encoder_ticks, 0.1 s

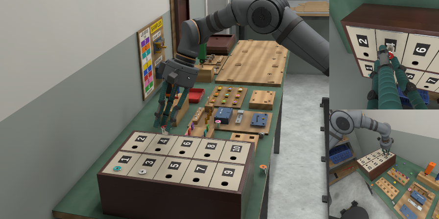R joints -37 54 48 68 9 65 -3, 714 45 191, 30 30 -91, -66 -62 -42, 28. Torso joints 787. Base. Camera 315 1107 755, 31 -85 -41, -95 -32 -6
1630,2663,2590,2820,2154,2788,2019,28,787,0,0,2048

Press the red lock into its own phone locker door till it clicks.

1570,2681,2587,2821,2131,2687,2288,26,787,0,0,2048
